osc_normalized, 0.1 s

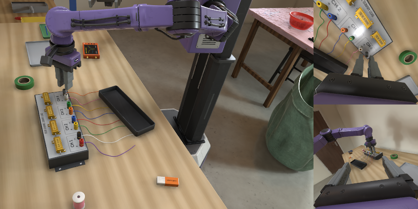R 446 -47 225, 32 94 -7, 93 -33 -15, 94. L 611 301 87, 0 0 -100, 76 -65 0, 18. Camera 605 1040 630, -32 -71 -63, -95 28 16

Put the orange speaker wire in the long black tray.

[0.000, 0.000, 0.000, 0.000, 0.000, 0.000, -1.00, -0.033, -0.008, -0.015, 0.024, -0.069, -0.063, 0.62]
